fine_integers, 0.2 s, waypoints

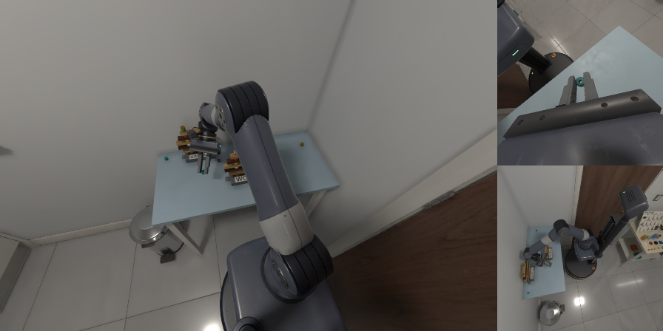R 464 208 139, -63 32 -71, 45 90 1, 16. Base. Head -14 53. Camera 14 136 719, 59 -15 -79, -25 -97 0
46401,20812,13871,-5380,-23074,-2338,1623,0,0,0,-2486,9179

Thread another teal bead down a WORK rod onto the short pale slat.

45286,18156,15338,-3351,-23388,-1485,0,8,-1,2,-2480,9178
